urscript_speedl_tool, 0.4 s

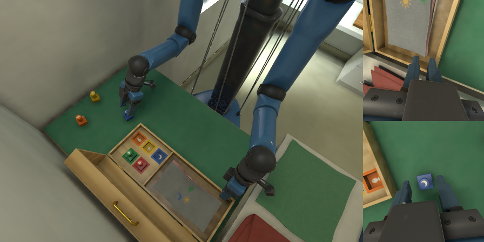R -200 729 433, -34 90 -27, -63 0 78, 50. L 196 710 84, -23 93 -28, 59 37 72, 18. Base. Camera 804, 5 89 46, 100 -6 0

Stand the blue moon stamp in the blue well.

speedl(in_tool([-0.017, -0.002, 0.058, 0.00, 0.00, 0.00]), a=5) # right
rq_move(120) # right
speedl(in_tool([0.000, 0.000, 0.000, 0.00, 0.00, 0.00]), a=5) # left
rq_move(207) # left
set_base([0.000, 0.000, 0.000])
